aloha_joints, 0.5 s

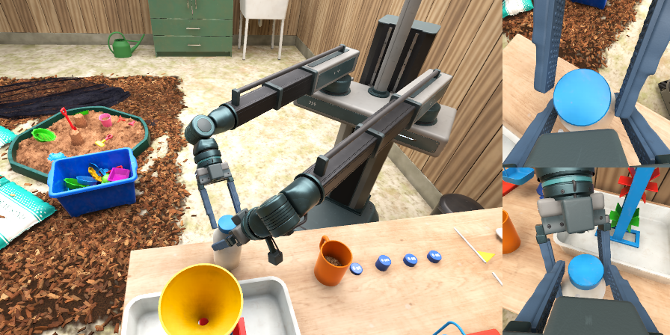R joints 8 162 164 53 -72 -77, 868 -106 966, 41 70 -58, 86 -51 0, 57. L joints -9 213 236 34 -89 -89, 871 -99 905, -8 -55 -83, -99 14 0, 72. Torso joints 616. Camera 1245 174 1542, -65 -39 -65, -56 83 7
[-0.163, 0.213, 0.236, 0.586, -1.557, -1.557, 0.90, 0.142, 0.162, 0.164, 0.917, -1.255, -1.342, 0.71, 0.616]

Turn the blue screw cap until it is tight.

[-0.163, 0.213, 0.236, 0.585, -1.557, -1.557, 0.78, 0.154, 0.222, 0.223, 0.944, -1.765, -1.716, 0.71, 0.616]
